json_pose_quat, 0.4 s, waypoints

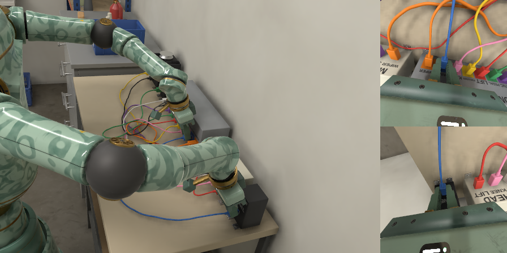R 610 -344 53, 36 1 -93, -1 100 0, 14. L 609 -2 53, 31 0 -95, -1 100 0, 14. Base. Camera 212 -870 705, 36 76 -54, 93 -35 12
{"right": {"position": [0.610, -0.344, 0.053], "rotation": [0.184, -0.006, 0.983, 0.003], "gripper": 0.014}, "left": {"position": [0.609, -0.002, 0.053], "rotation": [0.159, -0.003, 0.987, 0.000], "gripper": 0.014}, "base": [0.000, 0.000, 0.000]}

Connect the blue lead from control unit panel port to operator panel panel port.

{"right": {"position": [0.621, -0.345, 0.053], "rotation": [0.202, -0.004, 0.979, 0.002], "gripper": 0.000}, "left": {"position": [0.620, -0.002, 0.053], "rotation": [0.180, -0.004, 0.984, -0.002], "gripper": 0.000}}
